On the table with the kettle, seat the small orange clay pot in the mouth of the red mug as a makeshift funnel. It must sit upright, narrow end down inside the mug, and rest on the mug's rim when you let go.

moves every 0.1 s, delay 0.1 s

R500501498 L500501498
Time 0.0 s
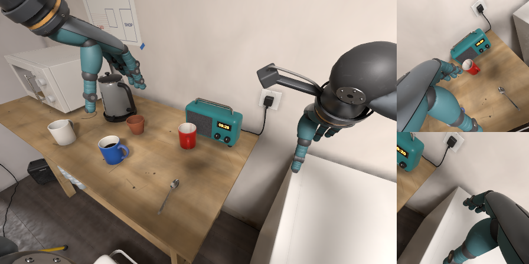C537 R550566325500600500552500586096t515488623i521606624m504606625r487607622l472604602e582530253 L456539335500600500448500415096t515512623i521394624m504394625r487393622l472396602e400528280

R501504498 L500504498
R501511498e498508501 L500511498e502506500
R500518498e498517501 L500519498e502514499
R500521499e498520501 L500522498e502517499
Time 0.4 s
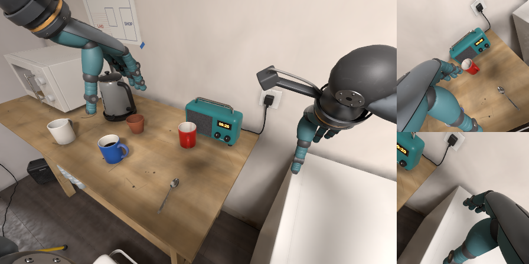C537 R550567325500600500552500585096t515488623i521606624m504606625r487607622l472604602e582529253 L457539335500600500448500415096t515512623i521394624m504394625r487393622l472396602e400527280

R500519499e498518501 L500519498e502515499
R500514498e498512500 L500513497e502509499
hold
hold
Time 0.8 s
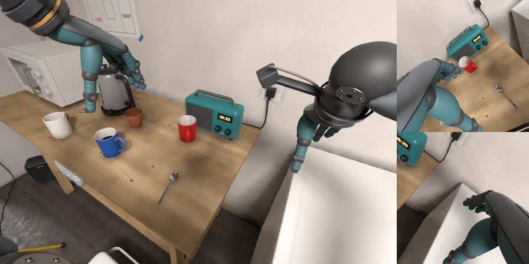C537 R550566325500600500552500586096t515488623i521606624m504606625r487607622l472604602e582530253 L457539335500600500448500415096t515512623i521394624m504394625r487393622l472396602e400528279

R501500498 L500501498
hold
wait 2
Li501500500r500505501
Lm501500500r500528499l501515506
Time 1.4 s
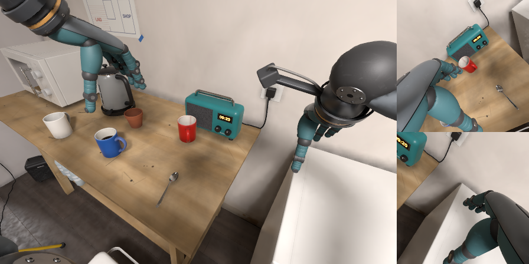C537 R550566325500600500552500585096t515488623i521606624m504606625r487607622l472604602e582530253 L456539335500600500448500415096t515512623i521394624m504394625r487393622l472396602e400528280

Li502500500m502500500r501560478l505546502
Lr502558452l507563477
Lr504533448l506546454
Lr502507468l503517460
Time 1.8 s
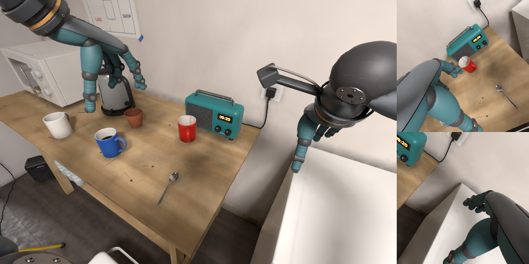C537 R550566325500600500552500586096t515488623i521606624m504606625r487607622l472604602e582530253 L457539335500600500448500415096t515512623i523395624m506394625r488453599l475444603e400528280

Ll501501482
Lr500500497l500498495
L498503502501498500500t500496501i500507501m500504500r500500499l501499496
L494509513504494500500t500490501i500513501m500510500
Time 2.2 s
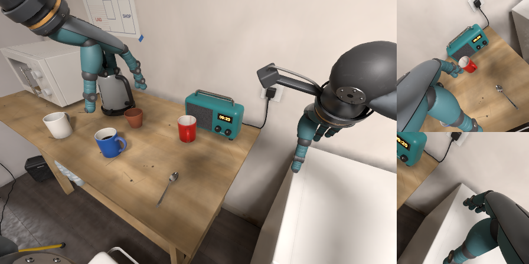C537 R550566325500600500552500586096t515488623i521606624m504606625r487607622l472604602e582530253 L457539335500600500448500415096t515512623i523394624m506394625r490460567l478461563e400528280

L489514525506491500500t500489501i501514501m500512500
L485518535506490499500t500488500i501511500m500512500
L483521541506490499500t500488500i500511500m500512500
L483523543507490500500t500487500i500511500m500512500
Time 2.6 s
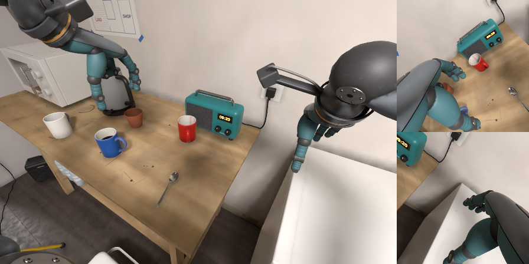C537 R550566325500600500552500586096t515488623i521606624m504606625r487607622l472604602e582530253 L452544346500600507458507409077t515500624i524410626m506407625r490460566l479461560e399532282

L483523542507489500500t500487500i500511500m500512500
L483522542507489499500t500489500i500511500m501512500
L483522542507490499500t500490500i500505500m501510500
L483522542507490500500t500498500i500504500m500505500
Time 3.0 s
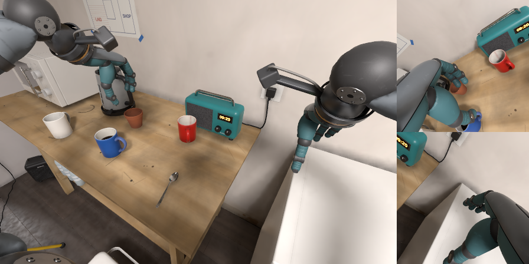C537 R550566325500600500552500586096t515488623i521606624m504606625r487607622l472604602e582530253 L446552363500599515471514405050t515486624i524423626m506420625r490460566l479461560e400537287

L482522542507489500500t500498500m500503500
L483522542507489500500
L483522542507490499500t500493499i499504499m500504499r500500498l500500499
L484521542507490499500t500497500i500501500m500501500r500500499
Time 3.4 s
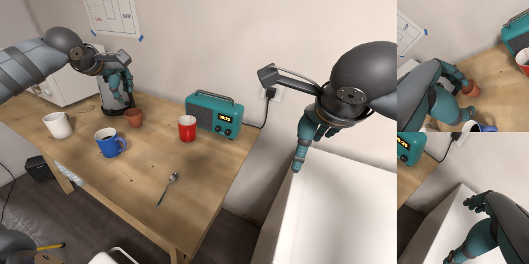C537 R550566325500600500552500586096t515488623i521606624m504606625r487607622l472604602e582530253 L437563386497597524488524404037t515480624i524428626m506428625r490460566l479461560e403538293

L484521542508490500500t500499500
L485523542508490500500r500500501
L485526541507489499500m500499500l500500501
L486529539507489499500
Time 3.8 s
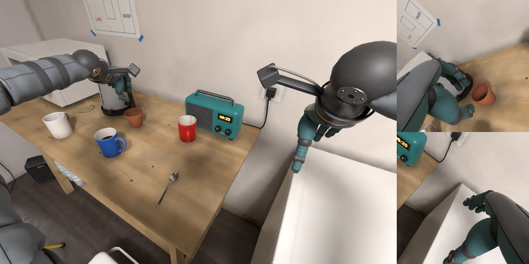C537 R550566325500600500552500586096t515488623i521606624m504606625r487607622l472604602e582530253 L429572405493594533503533406033t515477624i524429626m506429625r490460565l479461559e412534302

L489533535508490499500
L491539530508490499500
L494536522507492499500
L499520510
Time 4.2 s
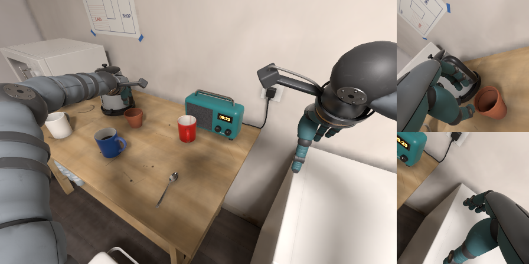C537 R550566325500600500552500586096t515488623i521606624m504606625r487607622l472604602e582530252 L423587421489591540518541411034t515478624i524429626m507429625r490460566l479461560e426539314

L502505500502498500500
L502500496501499500500
hold
hold
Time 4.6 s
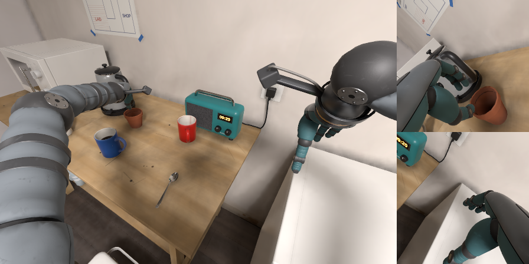C537 R550566325500600500552500586096t515488623i521606624m504606625r487607622l472604602e582530252 L422592425487590543522544413034t515478624i524429626m507429625r490460566l479461560e430543318

hold
hold
R500503498 L501499496
R500506498e498504502 Le501502500
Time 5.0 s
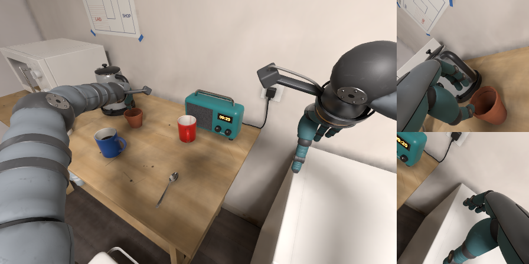C537 R550566325500600500552500586096t515488623i521606624m504606625r487607622l472604602e582530252 L422592425487590543522544413034t515478624i524429626m507429625r490460566l479461560e430543318

R501510498e498509502 Le501505499
R501513498e498512501 Le500508499
R501515498e497514501 Le500509498
R500517498e497516502 Le499511498
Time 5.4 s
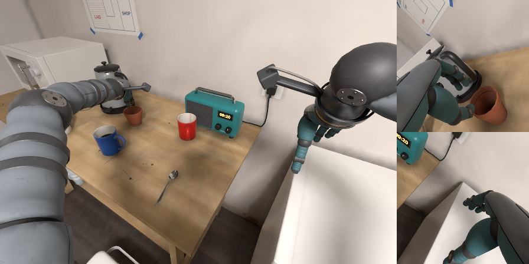C537 R550566325500600500552500586096t515488623i521606624m504606625r487607622l472604602e582530252 L422588425487590543521544413034t515478624i524429626m507429625r490460566l479461560e430541317

R500519498e497517502 Le500513498
R500520498e498518502 Le500514499
R500519498e498518502 Le501514499
R500518498e498516502 Le502513500
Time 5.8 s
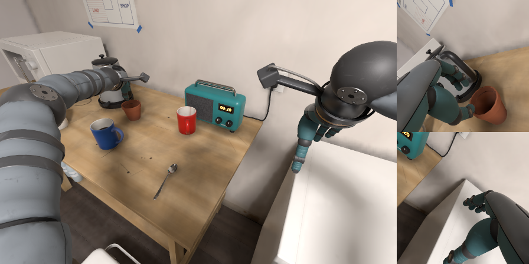C537 R550566325500600500552500586096t515488623i521606624m504606625r487607622l472604602e582530252 L422580425487590543521544413034t515478624i524429626m507429625r490460566l479461560e429538316

R501516498e498514502 Le503512500
R501513499e498511502 Le503510501
R500510499e498508502 L501501496e503507501
R500506498 Le503503501
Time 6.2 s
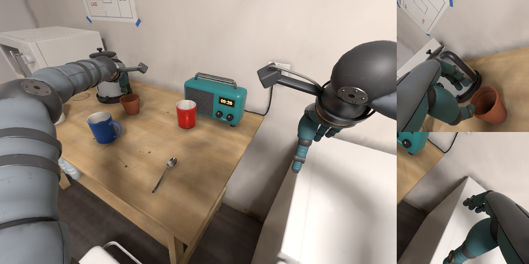C537 R550566325500600500552500585096t515488623i521606624m504606625r487607622l472604602e582530252 L422573425487590543521544413034t515478624i524429626m507429625r490460566l479461560e429536315

hold
hold
hold
hold
L501513499503496500500
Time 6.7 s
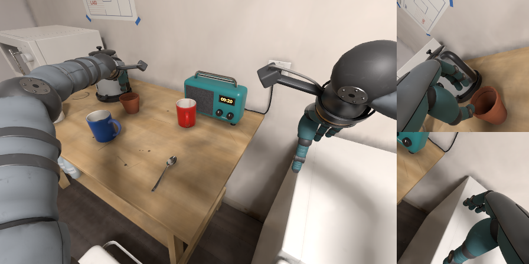C537 R550566325500600500552500586096t515488623i521606624m504606625r487607622l472604602e582530252 L422572425487590543522544413034t515478624i524429626m507429625r490460566l479461560e429536315

L500523500505492499500
L501518499
L501507497501498500500
hold
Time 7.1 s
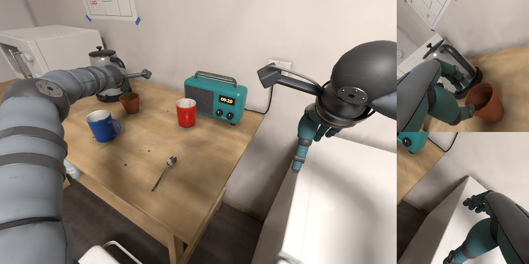C537 R550566325500600500552500586096t515488623i521606624m504606625r487607622l472604602e582530252 L422578426485588545528548417034t515478624i524429626m507429625r490460566l479461560e432537317

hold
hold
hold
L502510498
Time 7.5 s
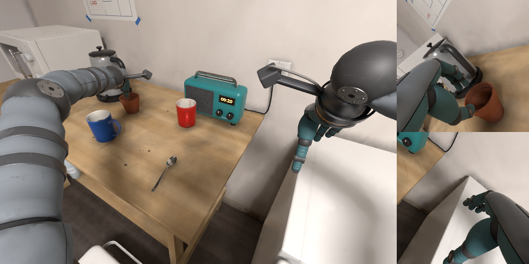C537 R550566325500600500552500586096t515488623i521606624m504606625r487607622l472604602e582530252 L422578426485588545528548417034t515478624i524429626m507429625r490460566l479461560e432537317

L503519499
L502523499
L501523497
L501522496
